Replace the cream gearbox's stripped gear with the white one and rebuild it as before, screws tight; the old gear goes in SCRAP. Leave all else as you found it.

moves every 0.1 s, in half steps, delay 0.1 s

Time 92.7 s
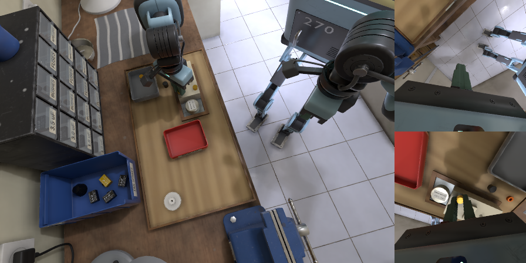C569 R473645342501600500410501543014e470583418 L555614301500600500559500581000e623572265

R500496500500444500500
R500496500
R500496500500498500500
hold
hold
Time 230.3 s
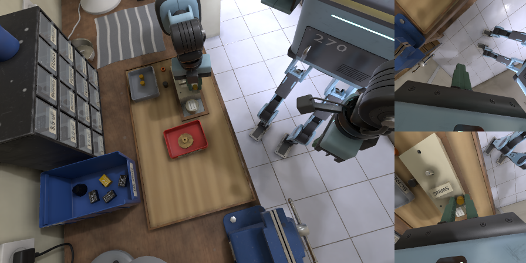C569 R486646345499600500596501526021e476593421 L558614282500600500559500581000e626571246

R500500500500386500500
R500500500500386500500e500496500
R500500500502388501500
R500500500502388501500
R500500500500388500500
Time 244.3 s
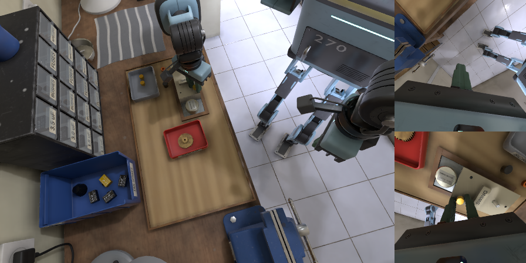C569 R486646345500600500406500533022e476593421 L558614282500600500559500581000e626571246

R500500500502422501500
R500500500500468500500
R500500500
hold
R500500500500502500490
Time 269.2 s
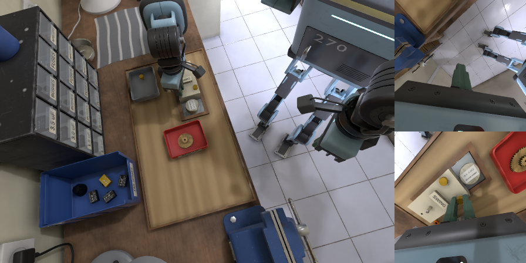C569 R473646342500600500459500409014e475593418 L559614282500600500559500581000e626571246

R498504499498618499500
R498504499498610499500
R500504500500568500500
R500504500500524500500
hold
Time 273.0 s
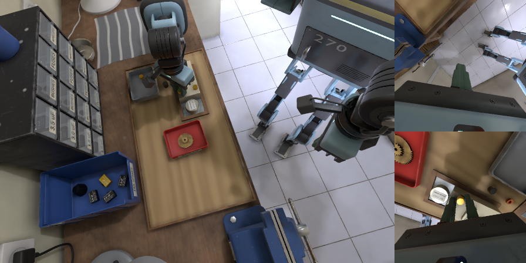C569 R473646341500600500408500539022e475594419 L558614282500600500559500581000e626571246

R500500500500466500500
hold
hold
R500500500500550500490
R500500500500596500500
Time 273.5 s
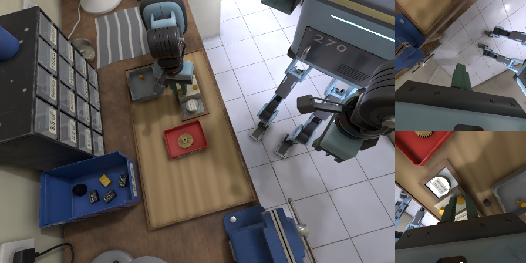C569 R473646341500600500402500520022e475595419 L558614282500600500559500581000e626571246

R500500500500610500500e499496497
R500500500499612497495
R500500500498612499500
R500500500498614499500
R501500498498614499500e499496497
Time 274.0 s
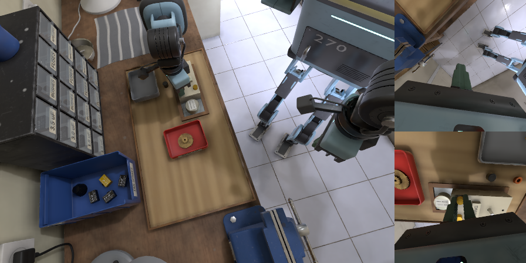C569 R473646342500600500469500595014e475595418 L558614282500600500559500581000e626571246

R501500498498612499500
R501500498498612499500
R501500498498612499500
R501500498498612499500
R501500498498612499500e501496503
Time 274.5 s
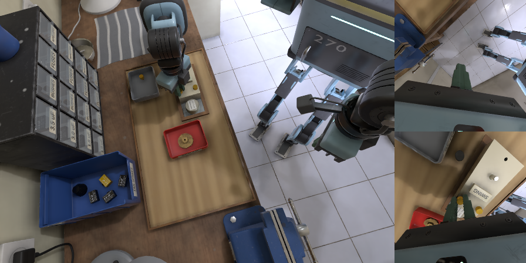C569 R473646342500600501569500573014e475595418 L558614282500600500559500581000e626571246

R501500498498612499500
R501500498498612499500
R499500497497612501500
R499500497497612501500
R499500497497612501500e500496500
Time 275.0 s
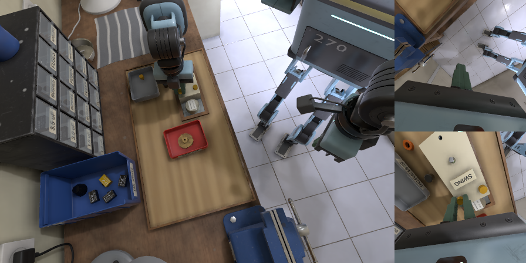C569 R473646342500600501594500465014e475595418 L558614282500600500559500581000e626571246

R499500497498612499500
R499500497498614499500
R499500497498614499500
R499500497498612499500e500496500
R498500499498612499500
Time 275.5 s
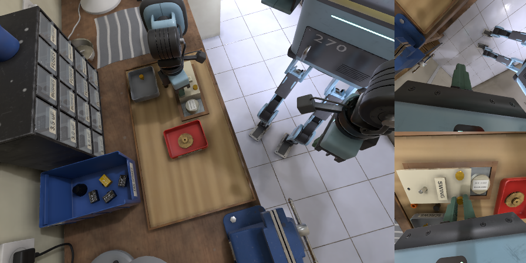C569 R473646342500600501514501401014e475595418 L558614282500600500559500581000e626571246

R498500499498612499500
R498500499498612499500
R498500499500614500500
R498500499500614500500e499496497
R498500499498612499500
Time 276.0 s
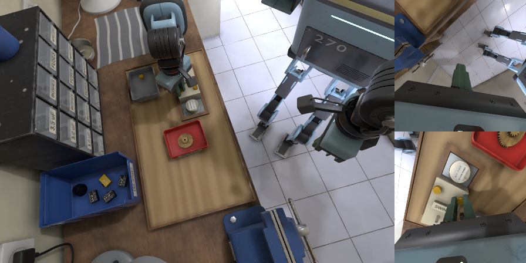C569 R473646342500600500426501432014e475595418 L558614282500600500559500581000e626571246

R500500500498578499500
R500500500500532500500
hold
hold
R500500500500452500510
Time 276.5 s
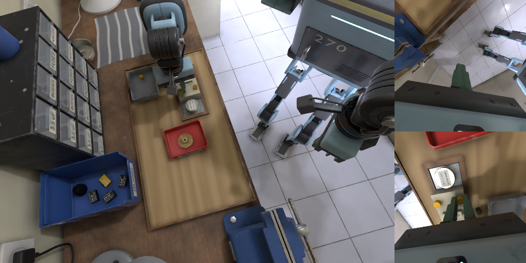C569 R473646342500600500404500472014e475595418 L558614282500600500559500581000e626571246

R500500500499404502508
R500500500501390503500e500496500
R500500500502388501500
R500500500502386501500
R500502500502388501500
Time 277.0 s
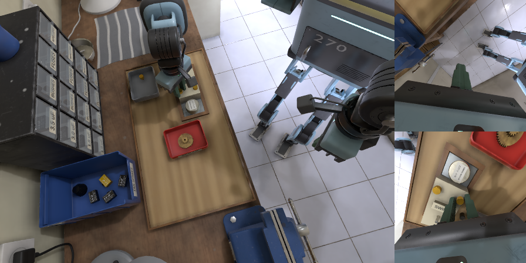C569 R473646341500600500461500408022e475595418 L558614282500600500559500581000e626571246

R500500500500388500500
R500500500500388500500e500494500
R500500500502388501500
R500498500499388502500
R500500500500386500500
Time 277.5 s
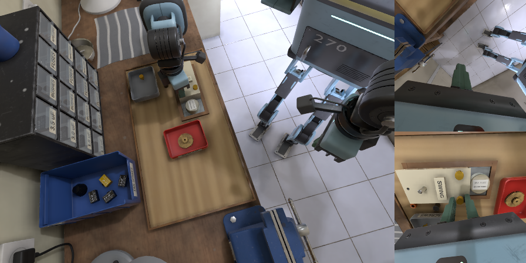C569 R473646341500600500570500428022e475595418 L558614282500600500559500581000e626571246

R499500502502386501500
R500500500499388502500e500494500
R500500500500388500500
R500500500502388501500
R500500500500388500500
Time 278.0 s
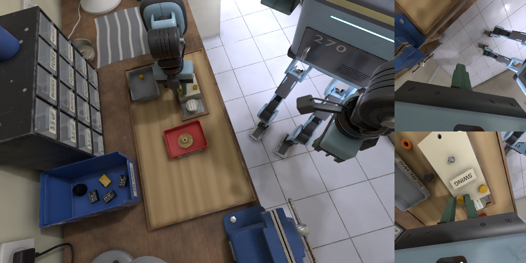C569 R473646342500600500599500517022e475594418 L558614282500600500559500581000e626571246

R500500500500388500500
R500500500499388502500e501496503
R500500500501388503500
R500500500502388501500
R500500500502386501500
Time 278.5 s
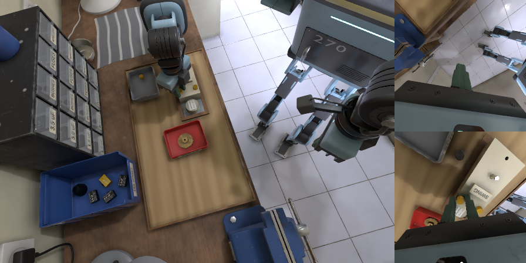C569 R473646342499600500533500594022e475595418 L558614282500600500559500581000e626571246

R500500500500386500500
R500500500500388500500e501494503
R500500500502388501500
R500500500502388501500
R500502500502388501500
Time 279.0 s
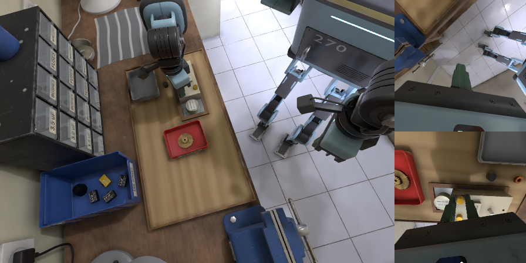C569 R473646342500600500425500566022e475594418 L558614282500600500559500581000e626571246

R500500500499388502500
R500500500500420500500
R500500500500468500500
R500500500500494500500
R500500500
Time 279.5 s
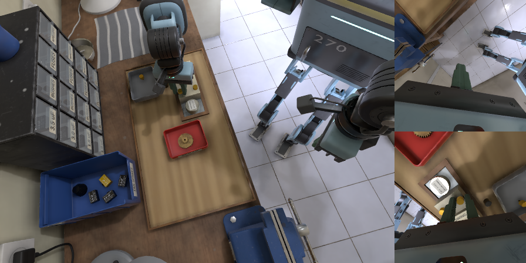C569 R473647342500600500401500515022e475595419 L558614282500600500559500581000e626571246

R500500500500502500490
R500500500500534500500e500492500
R500500500500580500500
R500500500500606500500
R500500500498612499500
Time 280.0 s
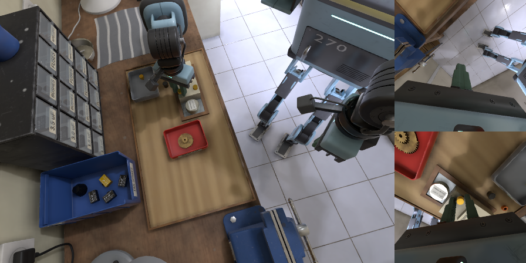C569 R473646342500600500428500569019e475594418 L558614282500600500559500581000e626571246

R500500500498612499500
R500500500499612497500e499496497
R500500500499612497496
R501500498498612499500
R501500498498612499500
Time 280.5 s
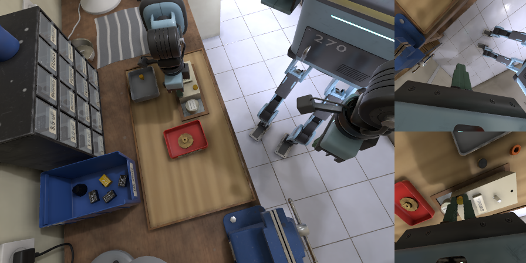C569 R473646342500600500526500597014e475594418 L558614282500600500559500581000e626571246

R501500498498614499500
R501500498498612499500e500496500
R501500498498612499500
R501500498498612499500
R501500498498614499500
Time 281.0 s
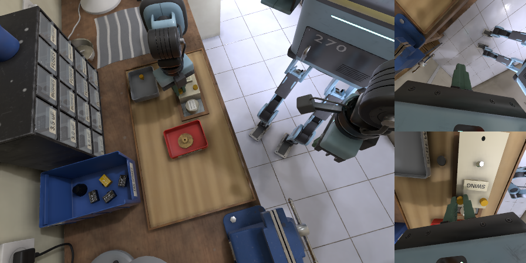C569 R473646342500600500597500524014e475595418 L558614282500600500559500581000e626571246

R499500497498614499500
R499500497498612499500e500496500
R499500497498612499500
R499500497498612499500
R499500497498612499500
